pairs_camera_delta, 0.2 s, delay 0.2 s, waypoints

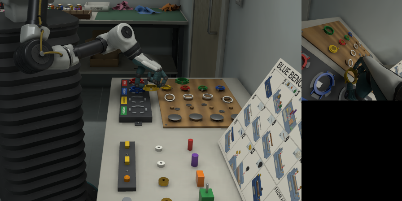R -1 -41 1383, -1 96 28, 100 -1 7, 27, tips 16 19 106, 16 76 107, 6 45 65, -10 42 58, -22 41 52. Base. Camera 551, 2 -92 -39

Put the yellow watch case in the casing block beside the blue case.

position x=-46 y=+21 z=-28 rotation rx=-1.7 ry=+0.4 rz=+0.2 grip=-15 thumb thumb_x=+0 thumb_y=+4 thumb_z=-1 index index_x=+0 index_y=-4 index_z=-1 middle middle_x=+0 middle_y=+0 middle_z=+0 ring ring_x=+0 ring_y=+0 ring_z=+0 little little_x=+0 little_y=+0 little_z=+1 | base forward=+0 left=+0 turn_left=+0.1
